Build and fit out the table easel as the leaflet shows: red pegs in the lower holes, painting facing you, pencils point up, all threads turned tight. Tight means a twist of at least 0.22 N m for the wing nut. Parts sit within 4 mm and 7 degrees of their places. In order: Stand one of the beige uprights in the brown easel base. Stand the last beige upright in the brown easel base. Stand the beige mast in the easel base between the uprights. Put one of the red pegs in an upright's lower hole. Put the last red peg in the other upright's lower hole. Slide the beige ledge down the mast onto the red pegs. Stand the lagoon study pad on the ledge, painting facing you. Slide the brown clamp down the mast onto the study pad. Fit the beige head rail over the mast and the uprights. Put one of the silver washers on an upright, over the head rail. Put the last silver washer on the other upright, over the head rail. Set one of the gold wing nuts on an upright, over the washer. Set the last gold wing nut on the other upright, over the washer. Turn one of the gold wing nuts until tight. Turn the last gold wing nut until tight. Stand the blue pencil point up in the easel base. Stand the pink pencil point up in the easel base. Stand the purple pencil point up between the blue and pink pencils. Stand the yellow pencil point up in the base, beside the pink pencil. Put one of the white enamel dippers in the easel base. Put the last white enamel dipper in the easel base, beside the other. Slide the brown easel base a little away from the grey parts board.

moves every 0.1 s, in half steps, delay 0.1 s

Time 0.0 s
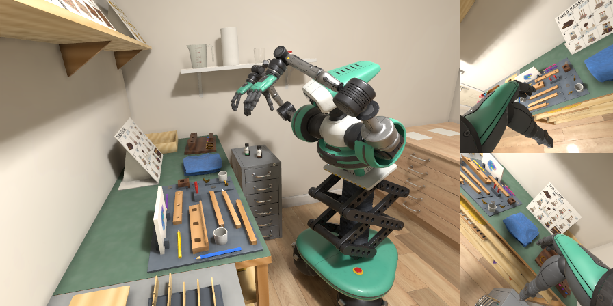C520 R517566626500600500408500460096t515488623i521606624m504606625r487607622l472604602e583584661 L526550515500600501591500540096t515512623i521394624m504394625r487393622l472396602e595535460

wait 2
Ri501500500r500489501l500498501
Ri502500500m501500500r500458494l502476507
Ri502500500m502500500r502437467l506446496
Rm502500500r503450448l507439468
Rl505462455
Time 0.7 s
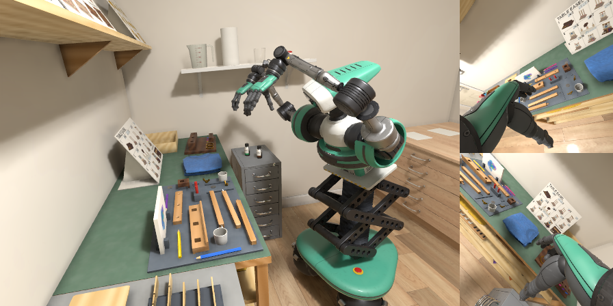C520 R517566626500600500408500460096t515488623i523605624m505606625r488550602l476562605e583584661 L526550515500600501591500540096t515512623i521394624m504394625r487393622l472396602e595535460

Rl501489465
Rl500500486
Ri500498501r500501495l500501494
R503498500494498499500t500506501i500491501m500494500 L500502490502504496500
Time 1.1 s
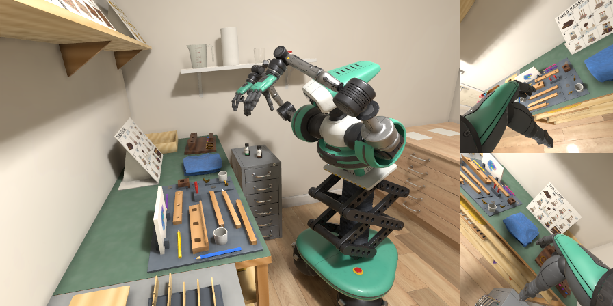C520 R517566626500600500408500460096t515488623i523605624m506606625r490539570l478538563e583584661 L526550515500600501591500540096t515512623i521394624m504394625r487393622l472396602e595535460

R507498502488494497500t500511501i500486501m500488500e500510500 L498504474504508492500
R512498503476488498500t500512501i501488500m500488500e500522500 L500512450511516484500
R517498502465482496500t500513500i501490500m500488500e503530500 L502518429516526478500
R518496501455476496500t500512500i500489500m500488500 L516530408525538474500
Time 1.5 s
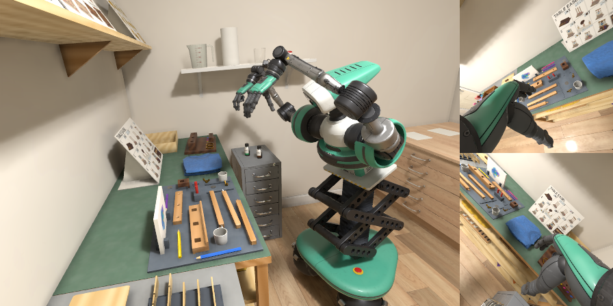C520 R518566626502599489411497455078t515500624i524591625m506594625r490540566l478539560e583588661 L527552508508600505594491533096t515512623i521394624m504394625r487393622l472396602e595540453

R518498501444468495500t500513500i500489500m500488500 L533542393534548472500
R514500499438462497500t500513500i500489500m500488500 L556546388539554479500e544590385
R509500498436460501500t500511500i500488500m500488500 L573542391541556492500e568596387
R498502494438458501500t500510500i500488500m500488500 L586532394531550512500e598590394
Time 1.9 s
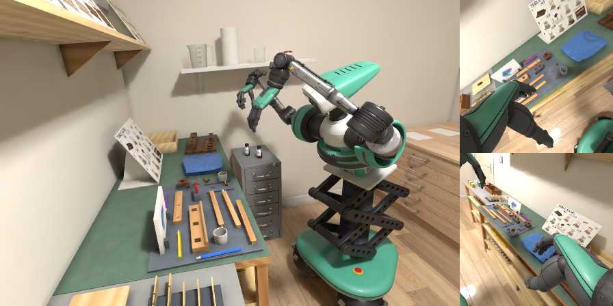C520 R522566625510590458421482442051t515513624i524579626m506581625r490540566l478539560e587592661 L533559491526595520596473502096t515512623i521394624m504394625r487393622l472396602e600553436

R489508488440454503500t500509500i500494500m500490500 L590522393519542528500e617582410
R476512478444452502500t500507500i500496500m500495500 L587506395498530541500e627558433
R463520467448450501500t500503500m500497500 L578498397479518548500e627544453
R459522461460456500500i500497499m500498499e440502487 L564490412470510547500
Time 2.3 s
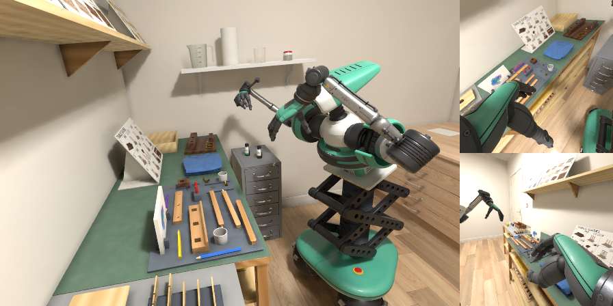C520 R520567621528567431441455433028t515525624i524568626m506568625r490540566l478539560e585595661 L550564470517595525595491470096t515512623i521394624m504394625r487393622l472396602e622569419

R464520462476468498500t501511497i499493498m500493498r500500498l500501498e438512484 L546490438472504533500
R474514465488476497500t500501500i499500500m500499500r500500499l500501500e444518482 L532494459480500520500
R475514466492480496500i500502501m500501501r500499500e451516481 L524492469482498516500
R475514466495482496500r500500501e453514480 L524492469482498516500
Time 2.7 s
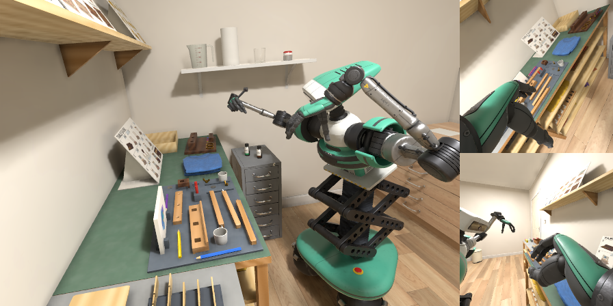C520 R513570613548551429459441430019t515530624i523564625m506564625r490540565l478539559e571597657 L560562455491599506594510466096t515512623i521394624m504394625r487393622l472396602e643574415

R475514466495484496500e452514479 L526492468482498516500
R475514464495482496500e452512476 L528494467484498515500
R473516458498482494500e452502476 L535500467484500515500
R473518450502482493500e454498475 L542508466484502515500
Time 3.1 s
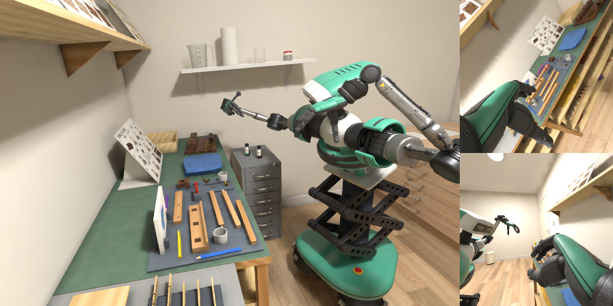C520 R509573606558547433467439428024t515527624i524566626m506566625r490540566l478540560e561599652 L565561448480598493593516466096t515512623i521394624m504394625r487393622l472396602e652576416

R473518448505484494500e451502471 L547512463484504515500
R473518448505484494500e446518461 L547512463484504515500
R469522428510482490500e431538437 L556534461492510513500
R465530399520476483500 L569568459503522510500
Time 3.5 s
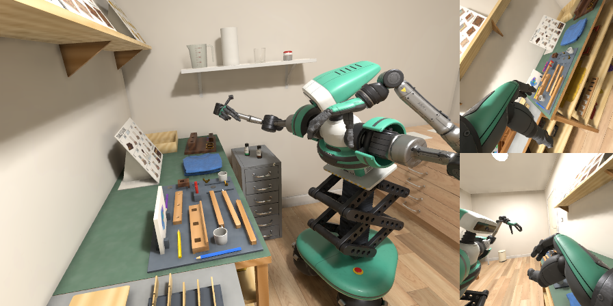C520 R504576597567546442472443423024t515527624i524566626m506566625r490540566l478540560e554600647 L573563441471594483590521462096t515512623i521394624m504394625r487393622l472396602e664580418

R466532371532474479500 L577592460519532508500e640550580
R473530360542476479500 L575596464532534509500e606550578
R482528362548482481500 L567580470539526509500
R488528364554488482500e446478418 L557562473542516509500
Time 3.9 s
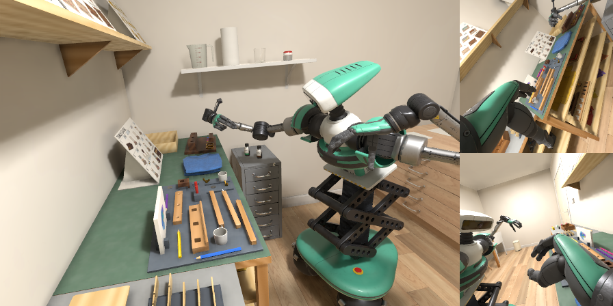C520 R498583571583546468482467407024t515527624i524566626m506566625r490540566l478540560e534604623 L588580434461592502579534448096t515512623i521394624m504394625r487393622l472396602e693591436

R496528364559496486500e454472422 L544544475538508507500
R501528364564502489500e461468421 L530530477528502504500
R506528364566508495500e467464420 L516514485516500501500
R510530366568514501500 L507504492507498500500
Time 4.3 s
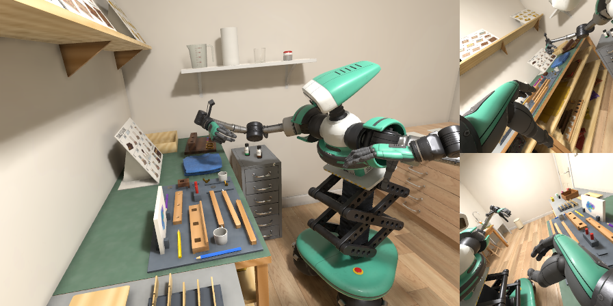C520 R498589545588547491484510402024t515527624i524566626m506566625r490540566l478540560e526597607 L596588430457587524574549454096t515512623i521394624m504394625r487393622l472396602e698595442

R510532370568522511500 L502500499
R510536376566528518500
R506540384560534527500
R502544392555538537500
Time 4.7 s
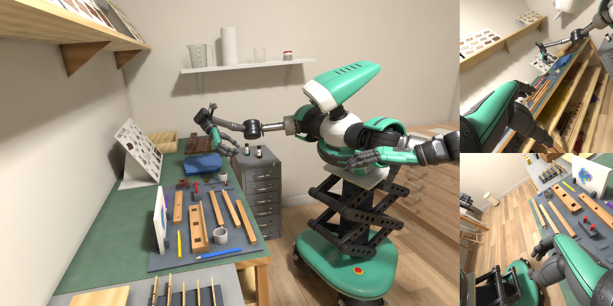C520 R500594523584554502471547416024t515527624i524566626m506566625r490540566l478540560e523591594 L597589429457587526574550456096t515512623i521394624m504394625r487393622l472396602e698595442

R498544400548540544500
R494546405541540549500e502466446
R486548411532540553500e506470451
R481548417524538559500
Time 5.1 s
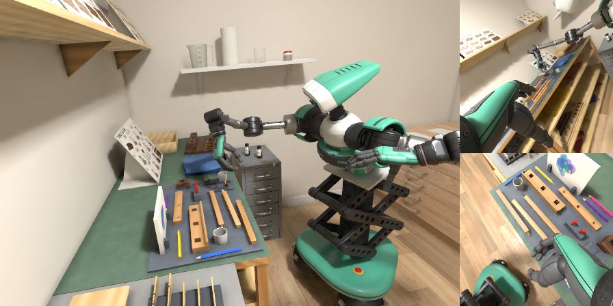C520 R499604502566575504438558447024t515527624i524566626m506566625r490540566l478540560e523584581 L597589429457587526574550456096t515512623i521394624m504394625r487393622l472396602e698595442

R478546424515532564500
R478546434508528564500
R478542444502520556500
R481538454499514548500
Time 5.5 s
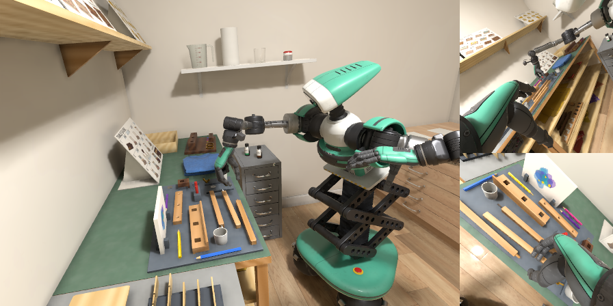C520 R493615485525597503407525473024t515527624i524566626m506566625r490540566l478540560e525581571 L597589429457587526574550456096t515512623i521394624m504394625r487393622l472396602e698595442

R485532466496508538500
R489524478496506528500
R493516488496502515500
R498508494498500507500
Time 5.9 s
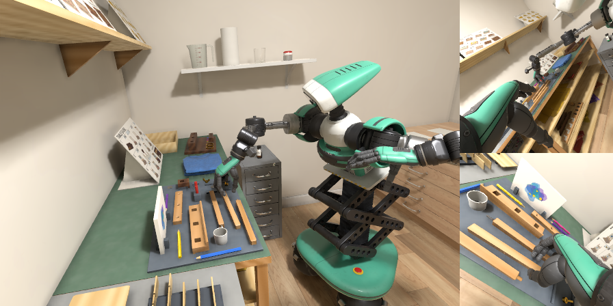C520 R489620479503600501402503478024t515527624i524566626m506566625r490540566l478540560e526582569 L597589429457587526574550456096t515512623i521394624m504394625r487393622l472396602e698595442

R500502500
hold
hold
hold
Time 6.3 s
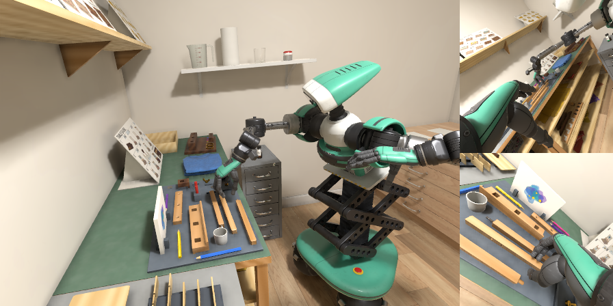C520 R489621478500600500402500478024t515527624i524566626m506566625r490540566l478540560e526583569 L597589429457587526574550456096t515512623i521394624m504394625r487393622l472396602e698595442

R495494494t500501500i500499500
R488492487
R472496476500502500500
R460506470
R455510466500502500500
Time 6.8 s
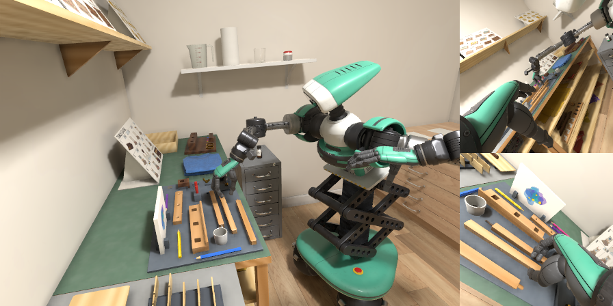C520 R485620475500600500402500479023t515528624i524565626m506566625r490540566l478540560e528582563 L597589429457587525574550456096t515512623i521394624m504394625r487393622l472396602e698595442

R457508472500502500500
R468508481
R480510490500502503500
R490508497
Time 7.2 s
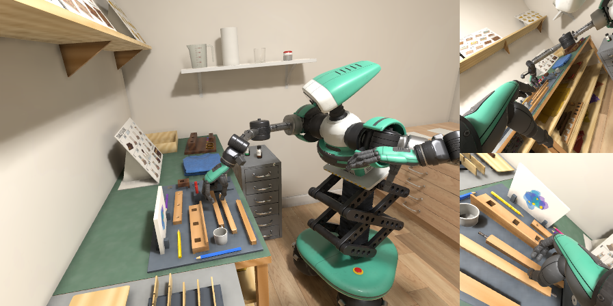C520 R478622470501600500402501480023t515528624i524565626m506566625r490540566l478540560e531583555 L597589429457587526574550456096t515512623i521394624m504394625r487393622l472396602e698595442

hold
R500500500
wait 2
R500502500
R500506500
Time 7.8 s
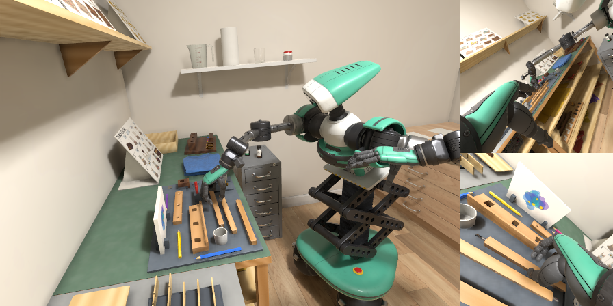C520 R477623470500600500402500480023t515528624i524565626m506566625r490540566l478540560e531583555 L597589429457587526574550456096t515512623i521394624m504394625r487393622l472396602e698595442

R500510497500498500500
R500512497
R500512500
R500512500
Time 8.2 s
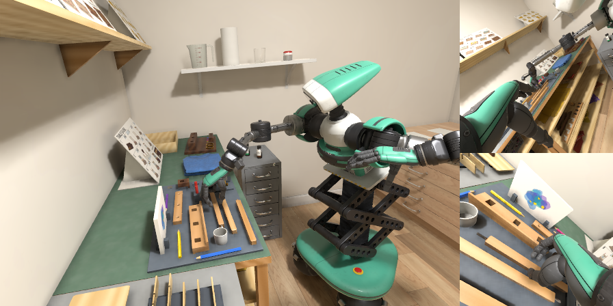C520 R477625469500600500402500480023t515528624i524565626m506566625r490540566l478540560e531584555 L597589429457587526574550456096t515512623i521394624m504394625r487393622l472396602e698595442

R500510500
R500510500
R500510500
R500510500
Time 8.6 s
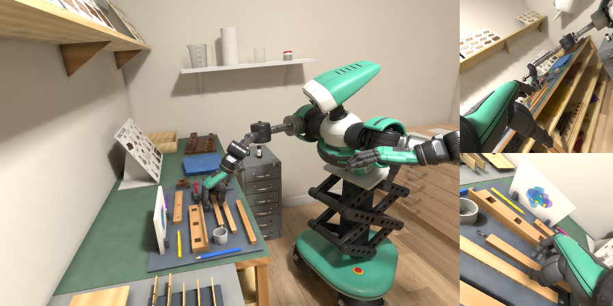C520 R476628469500600500402500480022t515528624i524565626m506566625r490540566l478540560e531586555 L597589429457587526574550456096t515512623i521394624m504394625r487393622l472396602e698595442

R500510500
hold
hold
hold
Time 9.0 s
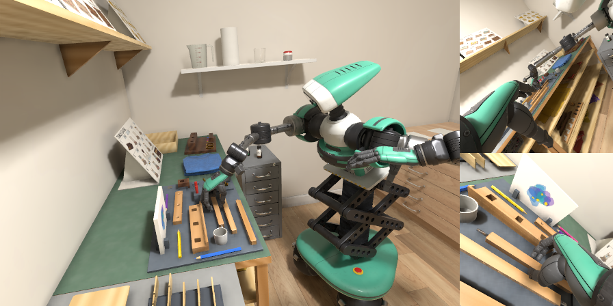C520 R476629469500600500402500480022t515528624i524565626m506566625r490540566l478540560e531586555 L597589429457587526574550456096t515512623i521394624m504394625r487393622l472396602e698595442

hold
Ri500499500m500499500
Rt500505500i500494500m500495500
hold
Rt500505500i500494500m500495500
Rt500500499i500499500m500495500
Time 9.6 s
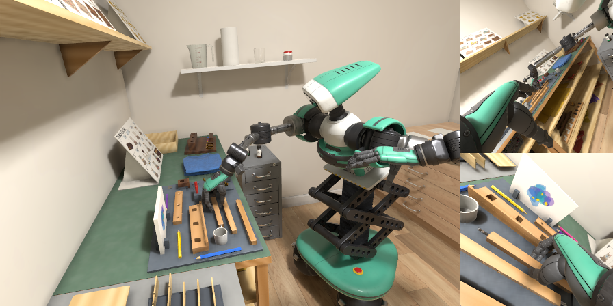C520 R476629469500600500402500480015t515531625i524561626m506562626r490540566l478540560e531586555 L597589429457587526574550456096t515512623i521394624m504394625r487393622l472396602e698595442

Rt500506498i499495498m500497498
Rt501516495i499491497m500494497r500500498l501500498
Rt503526491i498488496m500491495r500500497
Rt503527490i498487495m499489495r500500497l501500497
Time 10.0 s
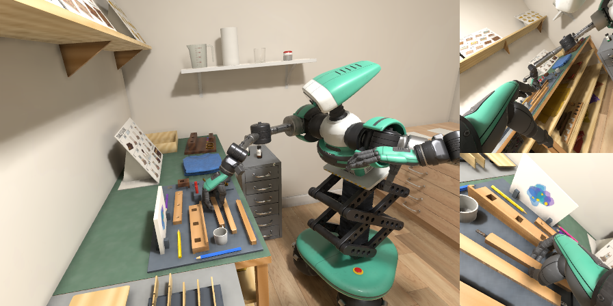C520 R476629469500600500402500480013t515532624i524559626m507560625r490540564l479540558e531586555 L597589429457587526574550456096t515512623i521394624m504394625r487393622l472396602e698595442

R501494502r500500497
R501486502r500500497l500500498
R500476500r500500497l500500498
R500468500r500500497l500500498
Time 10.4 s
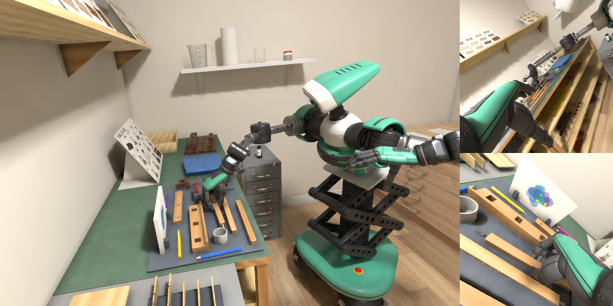C520 R476628469500600500402500480012t514532624i524559626m506560625r490540561l479540556e531586555 L596589429457587526574550456096t515512623i521394624m504394625r487393622l472396602e698595442

R500462500
R501460502t504526490r500501497l500501498
R503464500
R502474499
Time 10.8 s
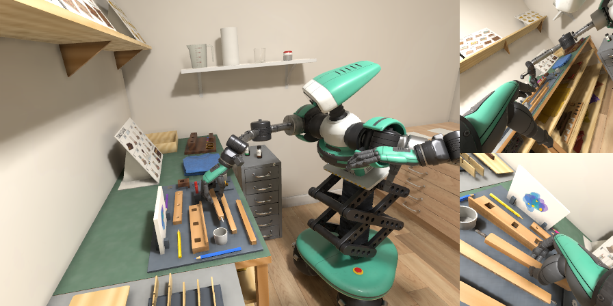C520 R477620469500600500402500480012t515532624i524559626m506560625r491541558l479541553e531582554 L597589429457587526574550456096t515512623i521394624m504394625r487393622l472396602e698595442

R500484500r499501499l500501498
hold
hold
Rr500501499
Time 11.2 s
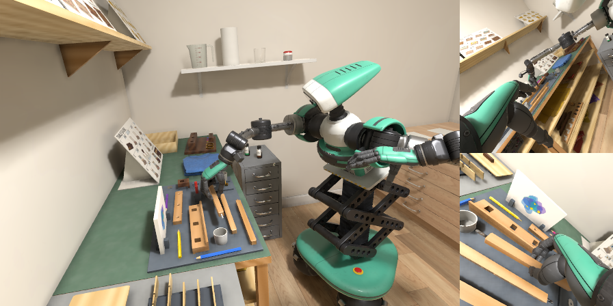C520 R476618469500600500402500480012t515532624i524559626m506560625r490542557l478542551e532581554 L597589429457587526574550456096t515512623i521394624m504394625r487393622l472396602e698595442

hold
Rr500501499l501498502
hold
hold
Rl502498502
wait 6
R498486511497500500500 L492500486502506499500
R495476526493500500500e481488539 L484502469504510495500
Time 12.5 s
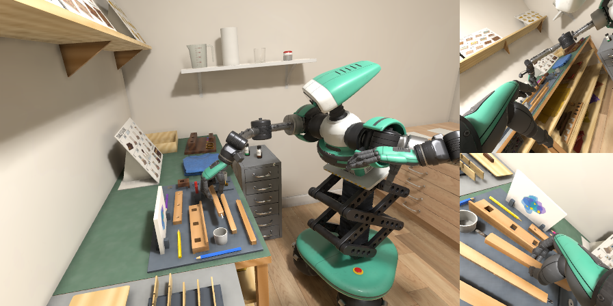C520 R477617470500600500402500479012t515532624i524559626m506560625r490543556l480538554e531581555 L596589429458587526574550455096t515512623i521394624m504394625r487393622l472396602e697595441

R487464550486500498500 L469512451504516492500
R483460570479500496500 L453526443506518491500
R477450597471500492500 L433552443507522490500
R474446616464498492500 L421578451510522490500
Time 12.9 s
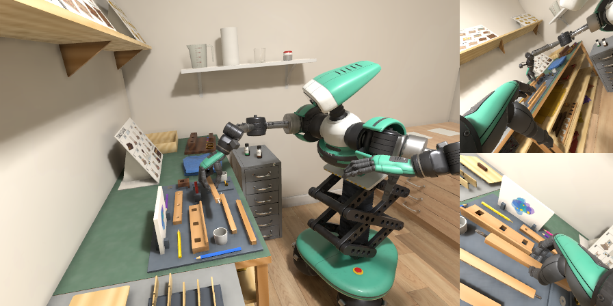C520 R473610482502599486402499480012t515532624i524559626m506560625r490543556l480538554e525581573 L588594418466587535571548448096t515512623i521394624m504394625r487393622l472396602e685589429

R473440628458498491500e490518660 L421600474508520491500
R474440629456498488500 L429612495508516494500
R476436628452498486500 L442620516508512494500
R479436626452498486500 L452622529511510494500
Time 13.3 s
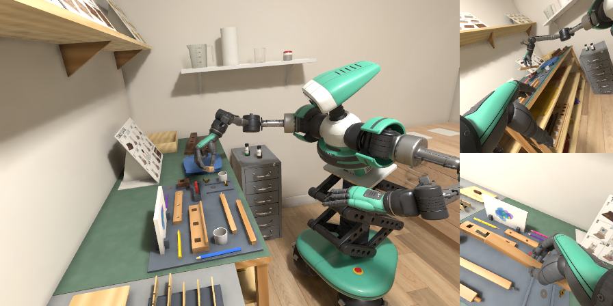C520 R468598506510590458402500478012t515532624i524559626m506560625r490543556l480538554e524586603 L573615416476586545566548443096t515512623i521394624m504394625r487393622l472396602e670587420

R481436619453498487500 L463622540511506494500
R485440604459498488500e535510587 L472616546510504497500
R491458569474498492500 L486584538506502498500
R496476535488500494500 L495548524504500499500
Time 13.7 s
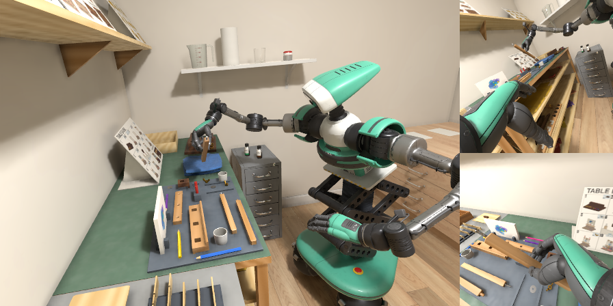C520 R465587524516576437403502477012t515532624i524559626m506560625r490543556l480538554e529588619 L568636423481583552565550444096t515512623i521394624m504394625r487393622l472396602e663588418

R499490516496500498500 L500524513503498500500
R498494514497500500500 L500522513503498500500
R498494514497498500500 L498522514
R498492514 L498522514502500499500e496506501
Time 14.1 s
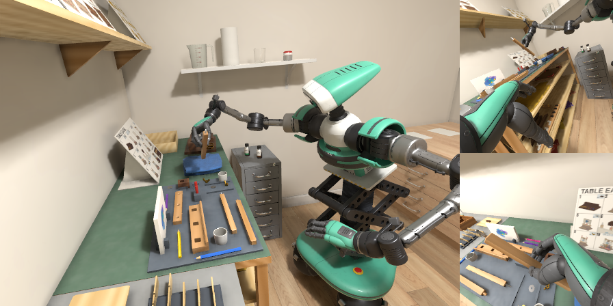C520 R465585528517573434403502477012t515532624i524559626m506560625r490543556l480538554e531588622 L567642427480582554566551445096t515512623i521394624m504394625r487393622l472396602e662589417

R498492514497500500500 L498522514503500500500e494508499
R498492514 L500524513504498499500e498512501
R498490514497500500500 L500522513e500514503
R500492513 L501526514502498499500e500516503
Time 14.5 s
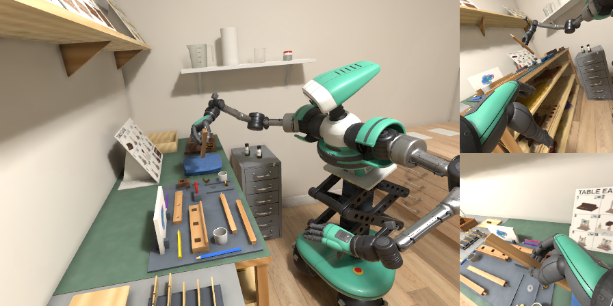C520 R464583531518572433403502477012t515532624i524559626m506560625r490543556l480538554e532588624 L567647430480581555567552447096t515512623i521394624m504394625r487393622l472396602e661591417

R498492511499500498500 L500530520504498499500e502522503
R498492511 L504536525506496501500e506526505
R500496513499500498500 L505540526507494500500e506528505
R500494513 L506542525506494498500e509524506
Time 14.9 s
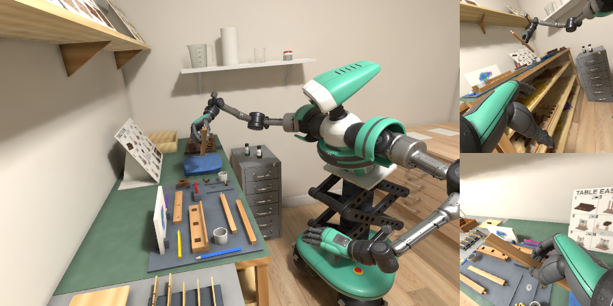C520 R464582533518571432403503477012t515532624i524559626m506560625r490543556l480538554e532588625 L567653433479580557568554450096t515512623i521394624m504394625r487393622l472396602e661594417

R498494511 L505540526504494499500e506524505
R499494508498500501500 L507532522506494501500e513520508
L511516512504490502500e523514510
R501498502 L516506498501488502500e531506512
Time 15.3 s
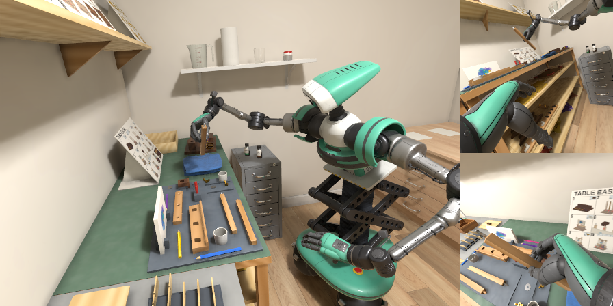C520 R463581535518571432403503477012t515532624i524559626m506560625r490543556l480538554e533588626 L567660438477577559570555455096t515512623i521394624m504394625r487393622l472396602e663599419

L518500494501488502500e535504514
L518500494501488502500e532504513
L518498494501488502500e532500513
L518498494501488502500e535504517
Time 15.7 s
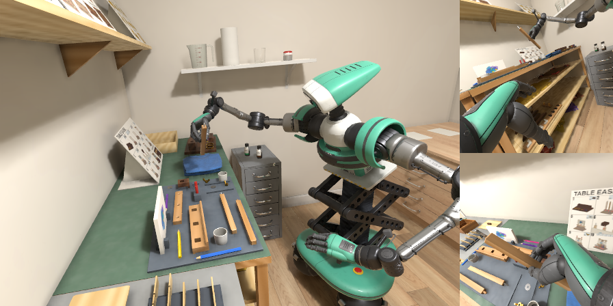C520 R463581535518571432403503477012t515532624i524559626m506560625r490543556l480538554e533588626 L571661437471577557573556462096t515512623i521394624m504394625r487393622l472396602e669601421

L518498494501488502500
L520496490500486500500
L532468473497484502500e563534548
L549430449492482506500e578552571
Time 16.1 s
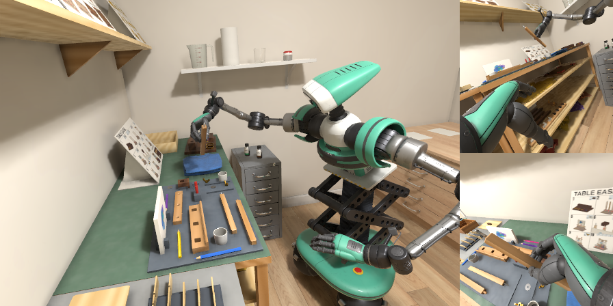C520 R463581534519570432403503477012t515532624i524559626m506560625r490543556l480538554e533588626 L575658434464576554576557470096t515512623i521394624m504394625r487393622l472396602e680605428

L562404436489482506500e575548577
L565394439488486504500
L563390451487492502500
L562386459487496502500
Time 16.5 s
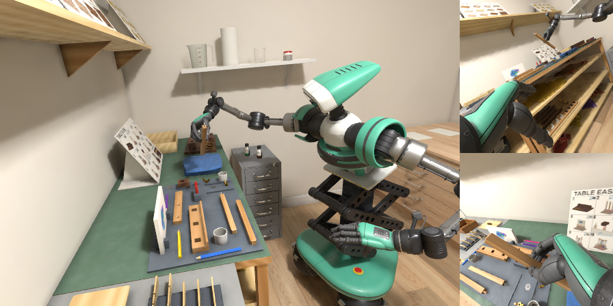C520 R464581535519570432403503477012t515532624i524559626m506560625r490543556l480538554e533588626 L586641423457579543577557473096t515512623i521394624m504394625r487393622l472396602e690611439

L566384471488500504500e526490525
L567382480488502504500
L571382492487504502500
L573382501486506501500e512494513
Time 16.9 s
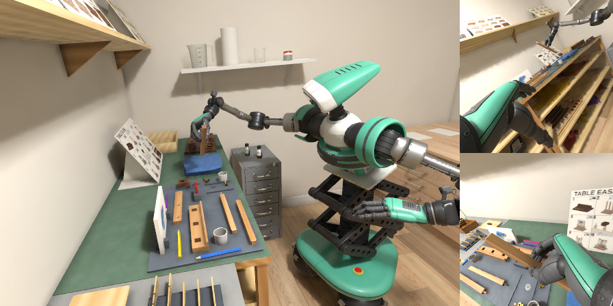C520 R463581535518570432403503477012t515532624i524559626m506560625r490543556l480538554e533588626 L602615417454582534577556468096t515512623i521394624m504394625r487393622l472396602e697610447

L573390511487508500500e512488509
L571400515488510501500
L563418518490510500500
L553432518492508499500
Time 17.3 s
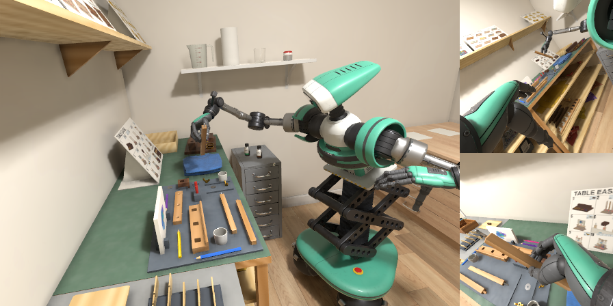C520 R463581535519571432403503477012t515532624i524559626m506560625r490543556l480538554e533588626 L614597419455585528575553460096t515512623i521394624m504394625r487393622l472396602e699608448

L540450517494506499500
L528464514494506499500
L516480508
hold
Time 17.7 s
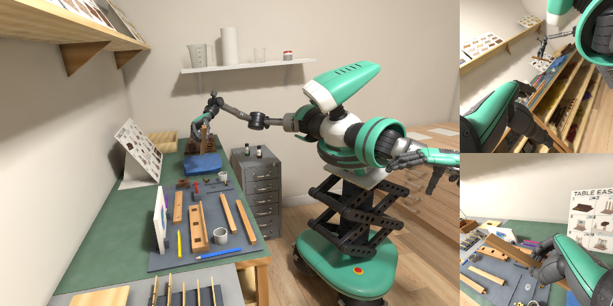C520 R463581535518570432403503477012t515532624i524559626m506560625r490543556l480538554e533588626 L622588422457587525574550455096t515512623i521394624m504394625r487393622l472396602e699608448

hold
hold
Le510486507
Le518470511
Le525460516
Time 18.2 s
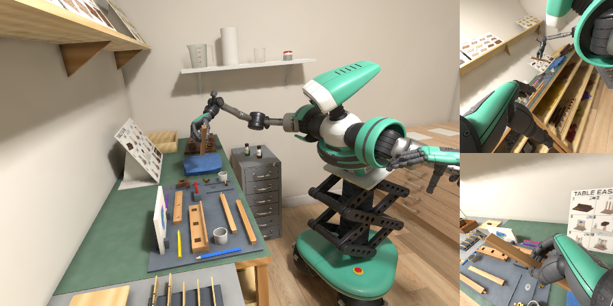C520 R463581534518571432403503477012t515532624i524559626m506560625r490543556l480538554e533588626 L622588422458587526574550455096t515512623i521394624m504394625r487393622l472396602e700605449

Le524458519
Re503494500 Le522454519
Le520454520
Le515462516
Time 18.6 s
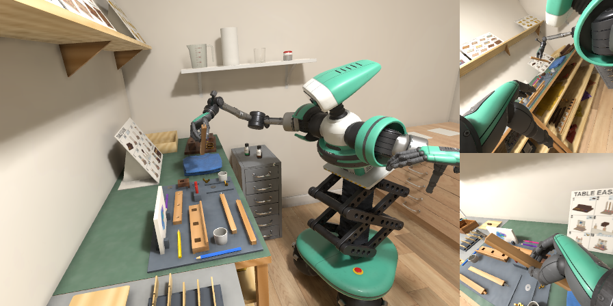C520 R463580535518570431403502476012t515532624i524559626m506560625r490543556l480538554e533587626 L622588422457587526574550455096t515512623i521394624m504394625r487393622l472396602e704598452

R497498500
hold
hold
hold
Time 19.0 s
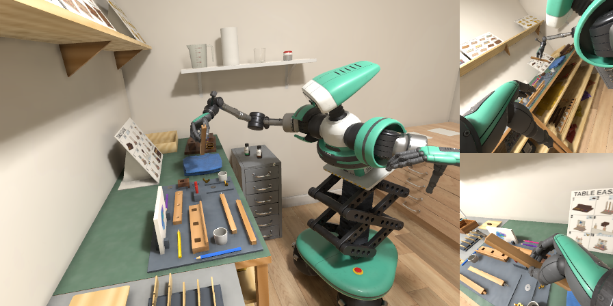C520 R464581535518571432403503477012t515532624i524559626m506560625r490543556l480538554e533588626 L622588422458587526574550455096t515512623i521394624m504394625r487393622l472396602e706593454

hold
B501499499
B506496494
B514490485
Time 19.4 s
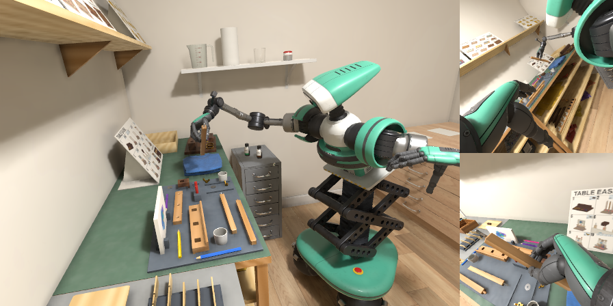C520 R463581535518571432403503477012t515532624i524559626m506560625r490543556l480538554e533588626 L622588422458587526574550455096t515512623i521394624m504394625r487393622l472396602e705594454

B522484476
B529479468
B534475462
B537472458
